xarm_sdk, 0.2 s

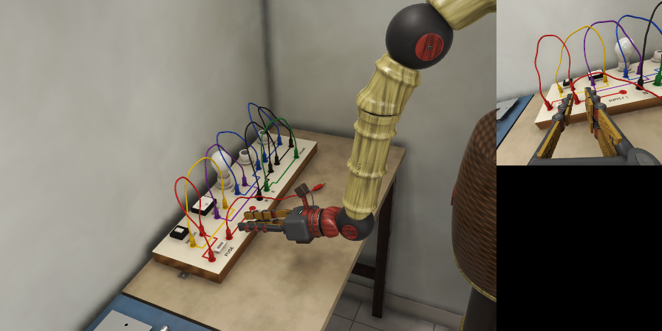R 641 211 89, 96 3 -29, -3 -98 -21, 25. Base. Camera 145 1004 878, 43 -71 -55, -88 -46 -9
arm.set_servo_cartesian([641.4, 210.9, 89.0, -144.0, -68.9, -36.0])
arm.set_gripper_position(161)
base.move(0.0, 0.0, 0.0)

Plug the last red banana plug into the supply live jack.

arm.set_servo_cartesian([624.3, 197.3, 101.7, -131.9, -53.2, -57.4])
base.move(0.2, 0.0, 0.0)
